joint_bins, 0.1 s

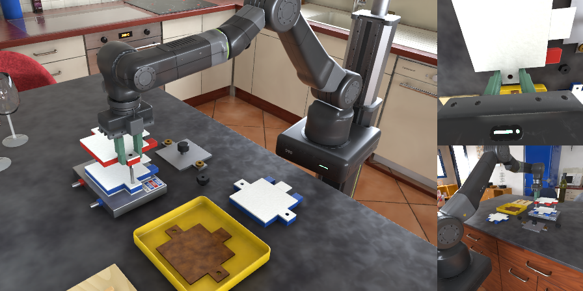R joints 11 57 39 0 84 87, 726 -190 130, 1 0 -100, -99 13 0, 32. Torso joints 529. Base. Camera 1164 431 628, -66 -54 -53, -65 76 4

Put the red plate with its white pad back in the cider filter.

128 129 128 128 127 128 0 128 128 128 128
